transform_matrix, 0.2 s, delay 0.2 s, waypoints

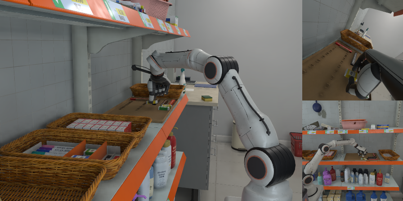R 574 -615 36, 13 -12 -98, 1 -99 12, 11, tips 25 43 155, 25 87 157, 9 63 90, -14 59 81, -31 59 73. Base. Camera 224 937 357, 22 -96 -19, -97 -23 1
matrix: 0.991 0.011 0.132 0.574 0.028 -0.992 -0.122 -0.615 0.130 0.124 -0.984 0.036; gripper: 0.011; thumb: 0.025 0.043 0.155; index: 0.025 0.087 0.157; middle: 0.009 0.063 0.090; ring: -0.014 0.059 0.081; little: -0.031 0.059 0.073
base: 0.000 0.000 0.000

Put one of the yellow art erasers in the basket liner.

matrix: 0.989 0.011 0.144 0.577 0.031 -0.990 -0.134 -0.564 0.141 0.137 -0.980 0.048; gripper: 0.001; thumb: 0.025 0.050 0.152; index: 0.026 0.081 0.154; middle: 0.009 0.064 0.089; ring: -0.014 0.060 0.079; little: -0.030 0.058 0.073
